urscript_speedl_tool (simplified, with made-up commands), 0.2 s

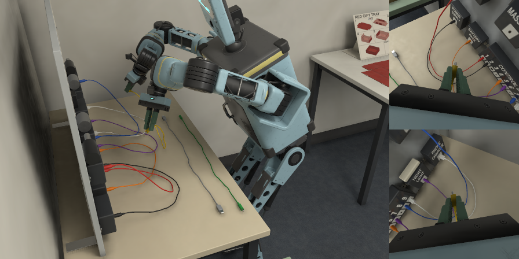R -333 792 1640, -52 82 25, 44 1 90, 11. L -192 758 1235, -25 82 -52, -90 0 44, 11. Base. Camera 1007, -1 53 85, 100 3 0

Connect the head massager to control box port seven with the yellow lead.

right: speedl(in_tool([-0.067, -0.256, -0.023, 0.54, 0.00, -0.78]), a=5)
right: rq_move(255)
left: speedl(in_tool([0.105, 0.080, 0.020, -0.48, 0.00, 0.69]), a=5)
left: rq_move(255)
set_base([0.000, 0.000, 0.00])
